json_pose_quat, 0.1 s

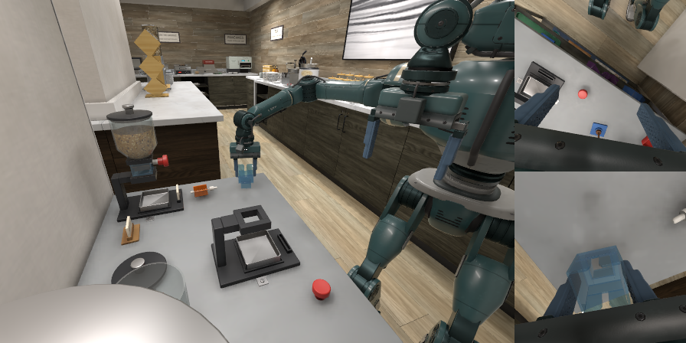R 364 -590 59, -1 0 -100, 81 -59 -1, 58. L 410 -74 295, 0 0 -100, 0 100 0, 110. Base. Camera 861 41 461, -59 -67 -44, -75 66 1
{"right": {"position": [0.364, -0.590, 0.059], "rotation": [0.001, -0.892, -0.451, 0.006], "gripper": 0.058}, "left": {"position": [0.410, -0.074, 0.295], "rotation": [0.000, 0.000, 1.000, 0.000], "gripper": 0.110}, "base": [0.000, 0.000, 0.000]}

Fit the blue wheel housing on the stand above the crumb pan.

{"right": {"position": [0.372, -0.581, 0.087], "rotation": [0.001, -0.880, -0.475, 0.005], "gripper": 0.053}}
